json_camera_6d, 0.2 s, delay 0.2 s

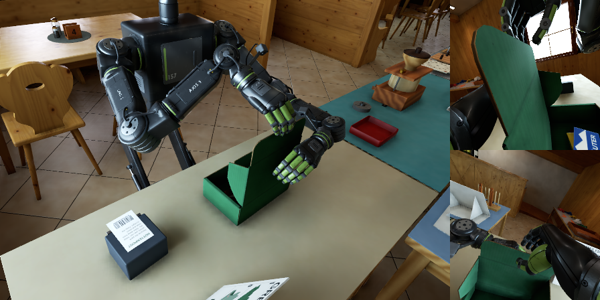R 152 -67 777, 39 75 54, 58 26 -77, 29, tips 15 25 124, 21 70 125, 4 69 125, -12 69 122, -28 71 109. L 156 62 834, -69 69 22, 28 -2 96, 41, tips 15 -19 124, 21 -74 126, 4 -75 125, -13 -76 122, -27 -78 109. Base. Camera 1517, 6 -79 -62
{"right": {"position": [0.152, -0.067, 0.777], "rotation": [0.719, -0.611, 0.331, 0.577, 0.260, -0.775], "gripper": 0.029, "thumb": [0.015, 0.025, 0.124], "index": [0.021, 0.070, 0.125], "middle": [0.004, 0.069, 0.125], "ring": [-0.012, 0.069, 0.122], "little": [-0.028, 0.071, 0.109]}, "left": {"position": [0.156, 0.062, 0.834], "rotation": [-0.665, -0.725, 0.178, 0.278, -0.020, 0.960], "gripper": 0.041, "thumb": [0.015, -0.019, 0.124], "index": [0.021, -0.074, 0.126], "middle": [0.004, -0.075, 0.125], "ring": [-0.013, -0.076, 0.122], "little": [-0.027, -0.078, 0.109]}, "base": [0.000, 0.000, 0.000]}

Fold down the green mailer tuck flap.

{"right": {"position": [0.160, -0.053, 0.788], "rotation": [0.715, -0.616, 0.331, 0.574, 0.247, -0.781], "gripper": 0.018, "thumb": [0.015, 0.034, 0.123], "index": [0.021, 0.063, 0.124], "middle": [0.004, 0.065, 0.125], "ring": [-0.012, 0.067, 0.122], "little": [-0.028, 0.069, 0.109]}, "left": {"position": [0.156, 0.062, 0.836], "rotation": [-0.666, -0.725, 0.177, 0.278, -0.021, 0.960], "gripper": 0.041, "thumb": [0.015, -0.018, 0.124], "index": [0.021, -0.075, 0.126], "middle": [0.004, -0.075, 0.125], "ring": [-0.013, -0.075, 0.122], "little": [-0.027, -0.078, 0.109]}, "base": [0.000, 0.000, 0.000]}
